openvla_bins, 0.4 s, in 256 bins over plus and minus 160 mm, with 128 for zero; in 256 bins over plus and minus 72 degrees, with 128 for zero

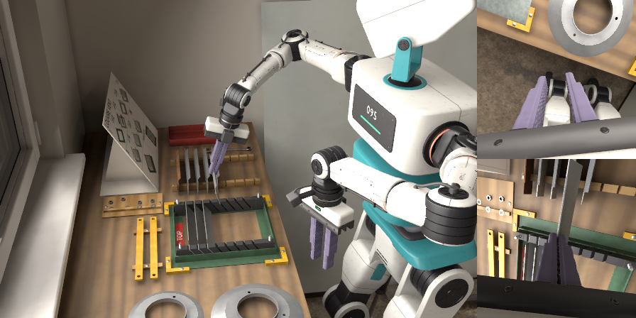R -77 33 1878, -29 84 47, 95 19 25, 1. L 192 228 1387, 1 85 52, -57 -42 70, 31. Base. Camera 1135, -1 -85 -52

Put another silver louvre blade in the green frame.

113 172 62 131 138 111 0 128 128 128 128 128 128 61 128 128 128
